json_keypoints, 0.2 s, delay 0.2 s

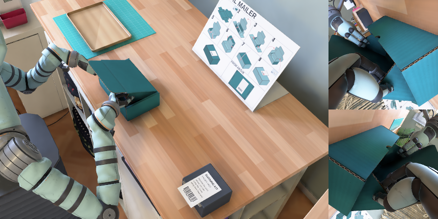R 493 -98 105, 95 4 -31, -4 100 0, 0, tips 16 35 102, 18 46 104, 4 43 102. L 485 89 105, 95 5 -32, -5 100 0, 0, tips 15 -35 103, 17 -45 104, 3 -42 102. Base. Camera 143 -912 1108, 33 54 -78, 86 -52 0
{"right": {"points": [379.3, -103.0, 142.6, 493.7, -108.1, 105.2, 492.8, -88.2, 105.2], "thumb": [15.7, 35.0, 102.4], "index": [17.6, 45.5, 103.9], "middle": [4.1, 42.6, 102.0]}, "left": {"points": [371.5, 83.3, 143.4, 484.7, 98.7, 105.3, 485.7, 78.8, 105.3], "thumb": [14.5, -34.5, 102.5], "index": [17.3, -45.2, 104.2], "middle": [3.4, -42.5, 102.3]}, "base": [0.0, 0.0, 0.000]}

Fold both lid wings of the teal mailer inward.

{"right": {"points": [374.9, -101.8, 124.9, 491.5, -106.8, 95.5, 490.7, -86.8, 95.5], "thumb": [18.0, 60.9, 87.4], "index": [15.9, 26.8, 93.0], "middle": [4.1, 41.4, 101.5]}, "left": {"points": [367.5, 82.5, 125.1, 483.3, 97.4, 95.6, 484.1, 77.5, 95.6], "thumb": [17.3, -60.6, 87.5], "index": [16.3, -25.2, 92.2], "middle": [4.4, -42.5, 102.3]}, "base": [0.0, 0.2, 0.000]}
